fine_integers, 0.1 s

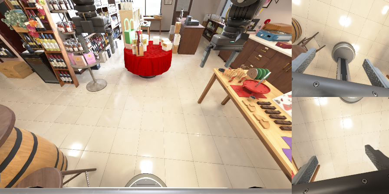R 570 -333 1389, 0 0 -100, 0 100 0, 110. L 597 210 1445, 0 0 -100, 0 -100 0, 110. Base. Head 0 46. Camera 132 -2 1616, 70 0 -72, 0 -100 0
56977,-33274,138922,-9,-31397,-18,11000,59709,21049,144544,-31406,2,13,11000,0,0,0,10,7999

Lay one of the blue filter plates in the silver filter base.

56893,-33149,138994,-22,-31412,5,11000,59617,21181,144560,-31417,4,-1,11000,5115,186,794,-3,7999
